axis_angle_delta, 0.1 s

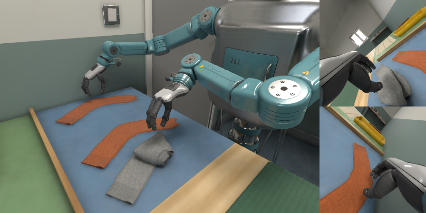R 553 -504 855, 0 0 -100, 100 -6 0, 44, tips 15 17 124, 21 76 125, 4 76 125. L 508 -33 910, 36 11 -93, -88 -27 -38, 45, tips 15 -17 124, 21 -76 125, 4 -77 125. Base. Camera 775 344 1216, -52 -71 -47, -81 58 2

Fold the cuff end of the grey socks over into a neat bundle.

right gripper: 4.4; thumb: 0.0 -0.1 0.0; index: 0.0 0.0 0.0; middle: 0.0 0.0 0.0
left position: 0.6 0.3 -0.2; rotation: -0.33 0.75 0.58 0.9; gripper: 4.2; thumb: 0.0 -0.2 0.0; index: 0.0 0.2 0.0; middle: 0.0 0.2 0.0
